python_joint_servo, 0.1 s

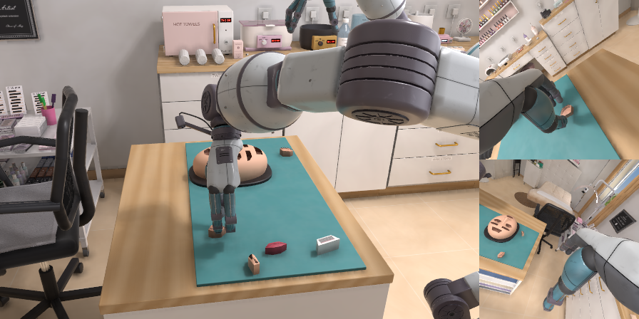R joints 36 81 49 112 88 -103 15, 515 -587 1157, 0 0 -100, 100 0 0, 119, tips 21 -14 152, 30 130 154, 6 130 155. L joints 145 12 -121 83 101 -103 160, 784 56 854, 0 0 -100, 14 -99 0, 34, tips 21 -31 153, 30 -85 154, 6 -86 154. Torso joints 283. Base. Camera 733 820 1371, 1 -90 -44, -100 -1 0
right.servo_j([0.633, 1.417, 0.852, 1.951, 1.531, -1.806, 0.270])
right.gripper.move(0.119)
right.move_thumb(0.021, -0.014, 0.152)
right.move_index(0.030, 0.130, 0.154)
right.move_middle(0.006, 0.130, 0.155)
left.servo_j([2.538, 0.216, -2.106, 1.457, 1.763, -1.793, 2.795])
left.gripper.move(0.034)
left.move_thumb(0.021, -0.031, 0.153)
left.move_index(0.030, -0.085, 0.154)
left.move_middle(0.006, -0.086, 0.154)
torso.move(0.283)
base.move(0.000, 0.000, 0.000)

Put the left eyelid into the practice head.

left.servo_j([2.530, 0.213, -2.107, 1.437, 1.760, -1.793, 2.789])
left.move_thumb(0.022, -0.031, 0.153)
left.move_middle(0.006, -0.085, 0.155)
